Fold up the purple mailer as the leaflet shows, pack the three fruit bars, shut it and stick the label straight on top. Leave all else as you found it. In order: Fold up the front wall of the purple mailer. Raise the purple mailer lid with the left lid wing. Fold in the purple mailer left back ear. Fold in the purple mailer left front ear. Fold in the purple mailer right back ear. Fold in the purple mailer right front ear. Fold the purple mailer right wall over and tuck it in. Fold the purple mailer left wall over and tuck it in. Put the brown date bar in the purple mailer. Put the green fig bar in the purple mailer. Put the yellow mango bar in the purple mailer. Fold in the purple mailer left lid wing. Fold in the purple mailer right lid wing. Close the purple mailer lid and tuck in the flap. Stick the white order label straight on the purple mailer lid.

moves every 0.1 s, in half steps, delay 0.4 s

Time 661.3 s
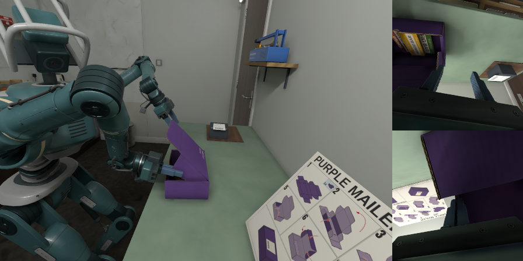C521 R493591384597523500501497600002e451517341 L480572450549587509513482598060e429509513

L505440475517580523500
L520462454517578520500
L538486430517576514500
L549506408514568512500
L553512401510556506500e557502396
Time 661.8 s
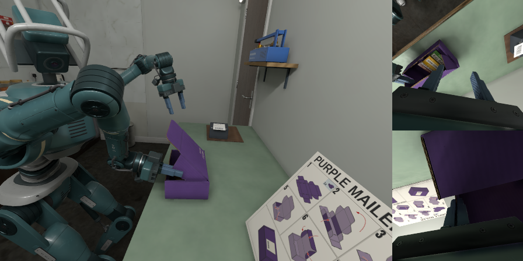C521 R493591384597523500501497600002e451517342 L481553449525597501576480562060e428508514

L543522400506536502500e545504401
L524536407503520500500
L499548433
L477552462
L465556486498500496500
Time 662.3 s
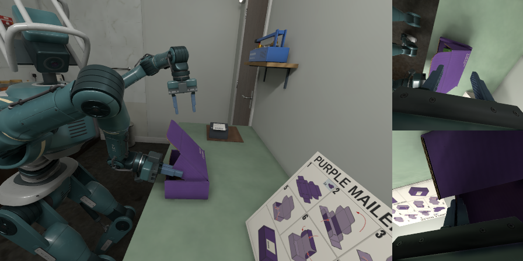C521 R492591384597523500501497600002e451517342 L492551429514599500599486507060e442508493

L464562496500500494500
R501502498 L480568502499500492500
L502574501501500490500
L512556502
L512528502501498496500
